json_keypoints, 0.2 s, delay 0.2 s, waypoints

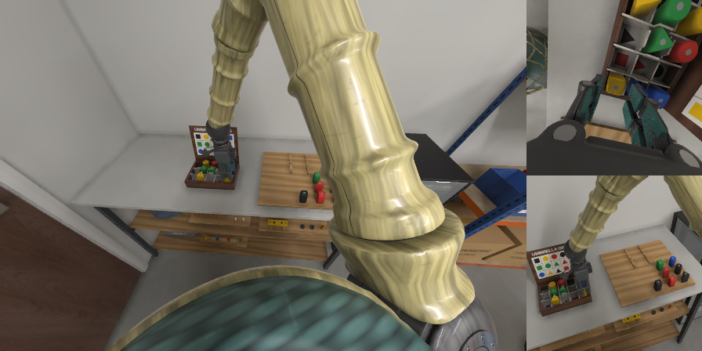R 715 -117 95, 2 -1 -100, 88 -47 3, 43. Base. Head -24 46. Camera 124 -32 661, 64 -28 -72, -41 -91 0
{"arm": {"points": [712.4, -115.3, 215.4, 687.1, -102.3, 94.6, 743.1, -131.9, 96.3]}, "base": [0.0, 0.0, 0.000], "head": [-0.418, 0.799]}

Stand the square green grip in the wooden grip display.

{"arm": {"points": [681.1, -195.2, 231.5, 654.4, -181.7, 110.9, 711.3, -211.8, 112.1]}, "base": [-0.3, 0.0, 0.001]}
